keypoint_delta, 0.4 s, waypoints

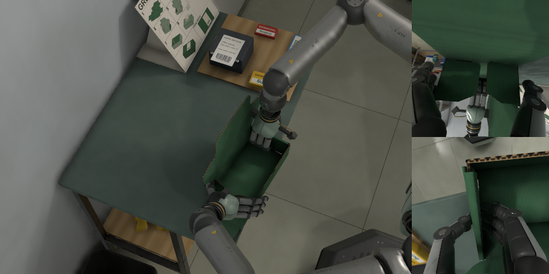R 104 1538 889, -6 100 1, -54 -2 -84, 5, tips 0 -16 144, 23 7 145, 0 7 146, -23 7 146. L 12 1534 711, 38 64 66, -88 2 48, 126, tips 0 88 137, 23 -87 139, 0 -87 139, -23 -88 137. Base. Camera 2371, -4 86 51, 100 5 0

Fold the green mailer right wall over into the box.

R499502501497500493502500502t500503499i500497500m500498499r500497499 L500501500t500500500i500500500m500500500r500502502 B500500500
